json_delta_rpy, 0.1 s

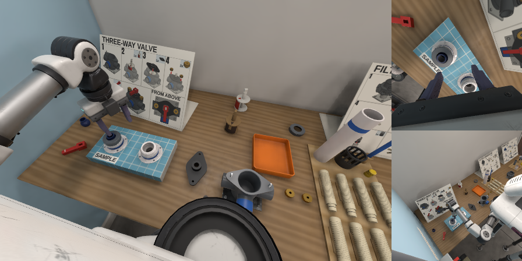R 492 354 952, 0 -1 -100, 91 -40 0, 66. Base. Camera 243 21 1334, 60 18 -78, 28 -96 0

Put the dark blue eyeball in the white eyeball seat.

{"arm": {"position": {"x": 4.2, "y": 23.1, "z": -0.1}, "rotation": {"roll": 0.4, "pitch": 0.0, "yaw": 2.7}}}
